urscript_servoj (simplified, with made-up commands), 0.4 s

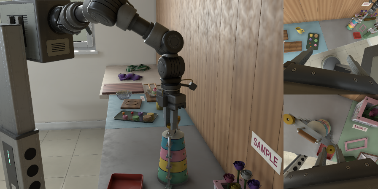R joints 63 114 -102 83 -54 15 -101, 83 -780 259, 0 0 -100, -28 -96 0, 26. L joints 131 22 -101 144 -35 -3 -33, 323 -10 532, 11 -61 -78, -96 -27 8, 110. Torso joints 928. Base. Camera -706 -1345 659, 72 64 -28, 66 -75 -2
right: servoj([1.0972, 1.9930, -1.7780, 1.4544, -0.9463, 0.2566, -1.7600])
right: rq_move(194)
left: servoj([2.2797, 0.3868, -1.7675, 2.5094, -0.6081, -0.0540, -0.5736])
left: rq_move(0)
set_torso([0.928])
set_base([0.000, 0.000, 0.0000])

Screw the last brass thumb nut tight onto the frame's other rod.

right: servoj([1.1021, 1.9858, -1.7968, 1.4488, -0.9332, 0.2573, -1.7575])
right: rq_move(255)
set_base([0.000, 0.000, 0.0002])
